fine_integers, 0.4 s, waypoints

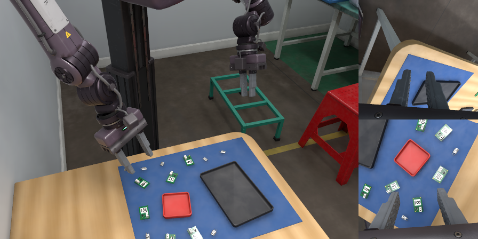R 268 -407 150, 36 11 -93, -12 -98 -16, 54. L 365 28 140, 31 -35 -88, 90 -19 39, 21. Base. Camera 649 -795 715, -43 64 -63, 83 56 0
26793,-40660,15048,-29490,2152,-5372,5375,36475,2791,13966,21079,16137,545,2095,0,0,0

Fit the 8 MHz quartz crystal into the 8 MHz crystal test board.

25539,-39531,12104,-30438,-4372,-5170,5375,36559,-2798,10872,25198,13189,2027,2095,7,-2,0
